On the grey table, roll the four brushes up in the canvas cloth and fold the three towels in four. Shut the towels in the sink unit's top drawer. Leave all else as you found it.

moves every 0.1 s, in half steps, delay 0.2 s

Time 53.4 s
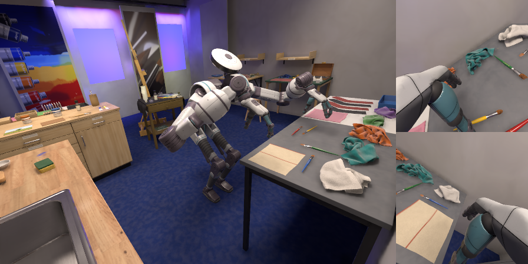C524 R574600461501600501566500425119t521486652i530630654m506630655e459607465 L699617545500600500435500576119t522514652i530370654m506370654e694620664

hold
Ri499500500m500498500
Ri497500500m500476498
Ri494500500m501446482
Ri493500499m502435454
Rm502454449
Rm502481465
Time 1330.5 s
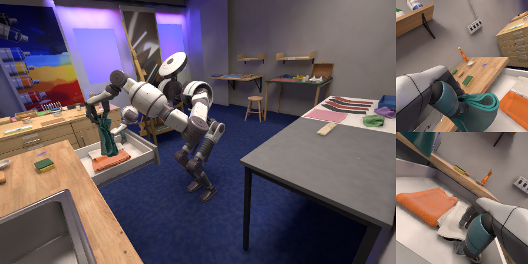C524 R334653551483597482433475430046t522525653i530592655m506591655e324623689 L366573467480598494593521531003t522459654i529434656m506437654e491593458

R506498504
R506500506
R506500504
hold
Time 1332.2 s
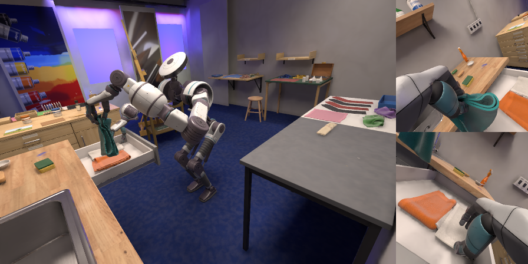C524 R336645553484597483433477430046t522525653i530592655m506591655e323621688 L366573467480598494593521531003t522459654i529434656m506437654e491593458

R482442493e487470483
R482442493e487470483
R482442493e487474483
R480442493e489474483
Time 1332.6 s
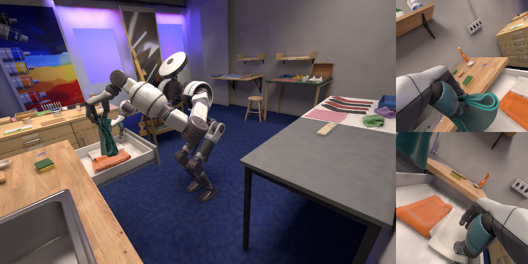C524 R334635552484597483433477430046t522525653i530592655m506591655e321616686 L366573467480598494593521531003t522459654i529434656m506437654e491593458

R474442494
R470444496502498500500
R466446498502496498500
R464444497502496498500
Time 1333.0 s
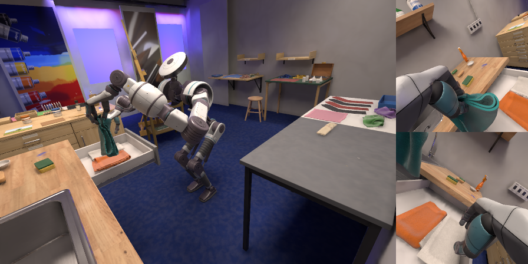C524 R330623550484597483433477430046t522525653i530592655m506591655e318611683 L366573467480598494593521531003t522459654i529434656m506437654e491593458

R464444497500496500500
R468448498500496500500
R480466499
hold
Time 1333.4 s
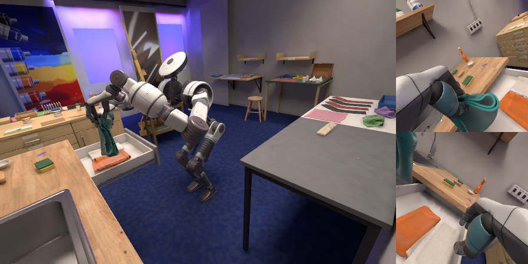C524 R322610550486598484435479427046t522525653i530592655m506591655e317605682 L366573467480598494593521531003t522459654i529434656m506437654e491593458

hold
hold
hold
R496498498500494500500e499492508 L484508505
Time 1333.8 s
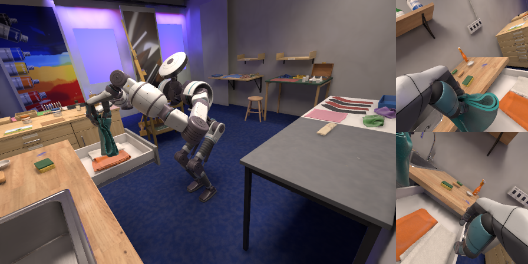C524 R320607549486598484435479427046t522525653i530592655m506591655e316604681 L366573467480598494593521531003t522459654i529434656m506437654e491593458

R494496496500488500500 L467518510
R492496495500484500500 L457524513e470502504
R492498495500484500500 L455522513
R492496497500484500500 L459520513
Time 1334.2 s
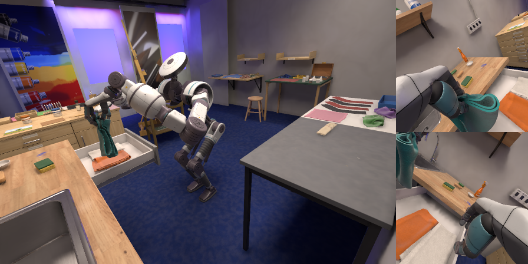C524 R320607549487598484439479423046t522525653i530592655m506591655e316603682 L362575468480598494593521531003t522459654i529434656m506437654e489594458

R494496496498484500500 L459522513
R494496496498484500500 L459522511
R492496495500484500500 L459522511
R492494495500484500500 L464526505
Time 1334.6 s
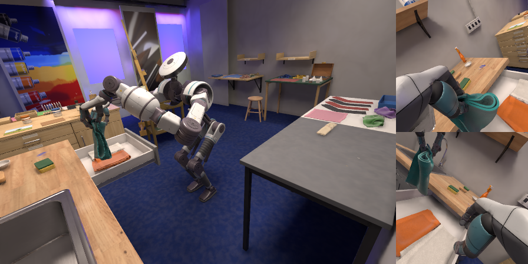C524 R318606548489598482450479416046t522525653i530592655m506591655e317603685 L352581471480598494593521531003t522459654i529434656m506437654e480595460

R492494495500484500500 L468530498
R494496496500484500500 L473532492498500502500
R494496496500486500500 L473532492
R496498498498490500500 L471534492
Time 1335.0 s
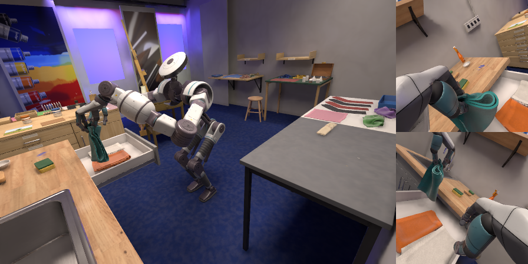C524 R317605547491598481461479410046t522525653i530592655m506591655e317602686 L345586471480598493593521531003t522459654i529434656m506437654e476598461

L471532492
L472532494500500502500
L473530492
L479528490
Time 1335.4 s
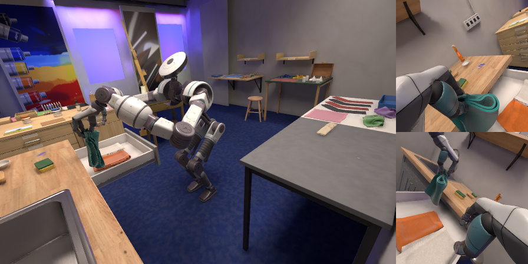C524 R316605546492598480465479409046t522525653i530592655m506591655e317603687 L339593470479598493592522531003t522459654i529434656m506437654e473602463

L483522491
L487520491e498506502
L487520491e496502502
L485518489
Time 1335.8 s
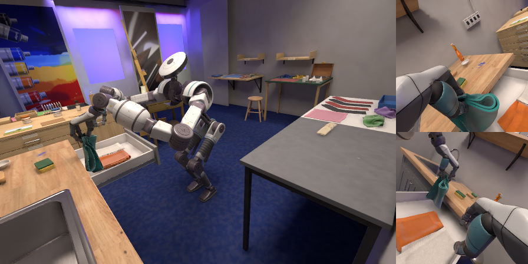C524 R316605546492598480465479409046t522525653i530592655m506591655e317603687 L335599468479598493592522531003t522459654i529434656m506437654e471604463

L487516491
L492512493
hold
hold
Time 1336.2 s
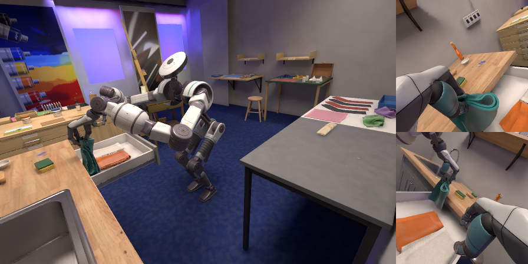C524 R316605546492598480465479409046t522525653i530592655m506591655e317603687 L332602466479598493592522531003t522459654i529434656m506437654e470605464

hold
hold
hold
hold
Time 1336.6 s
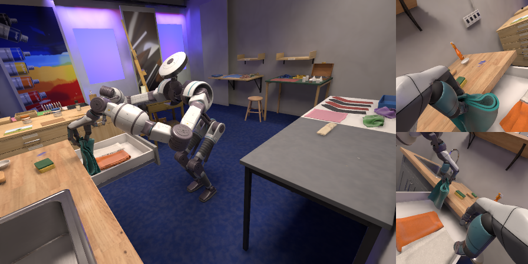C524 R316605546492598480465479409046t522525653i530592655m506591655e317603687 L332602466479597493592522531003t522459654i529434656m506437654e470605464

hold
hold
hold
hold
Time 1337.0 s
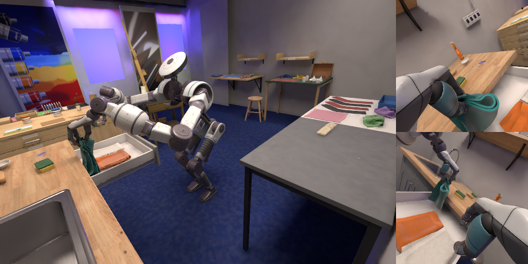C524 R316605546492598480465479409046t522525653i530592655m506591655e317603687 L332602466479597493592522531003t522459654i529434656m506437654e470605464

hold
hold
hold
hold
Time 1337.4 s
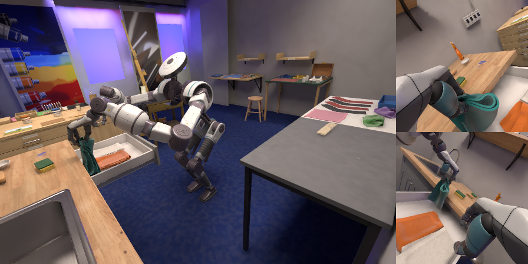C524 R316605546492598480465479409046t522525653i530592655m506591655e317603687 L332602466479597493592522531003t522459654i529434656m506437654e470605464

hold
hold
hold
hold
